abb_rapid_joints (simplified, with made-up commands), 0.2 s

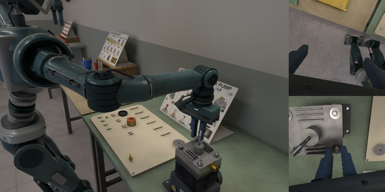R joints 61 82 -60 74 -94 90 -14, 399 -604 206, 0 0 -100, -8 100 0, 17. L joints 20 136 2 105 139 -100 12, 283 396 512, 0 0 -100, 0 -100 0, 110. Torso joints 433. Base. Camera -95 -960 605, 55 73 -40, 80 -60 0
T_ROB_R: MoveAbsJ [61.4,82.3,-60.3,73.7,-94.1,90.3,-14.4], v10, fine, tool0;
T_ROB_R: g_MoveTo 17.1;
T_ROB_L: MoveAbsJ [19.7,136.1,2.3,104.7,139.5,-100.2,12.0], v10, fine, tool0;
T_ROB_L: g_MoveTo 110.0;
Set_torso [432.6];
Set_base [0.0,0.0,0.0];

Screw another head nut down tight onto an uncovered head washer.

T_ROB_R: MoveAbsJ [60.9,82.3,-59.7,73.8,-94.1,90.3,-42.8], v20, fine, tool0;
Set_base [-0.1,-0.2,0.0];
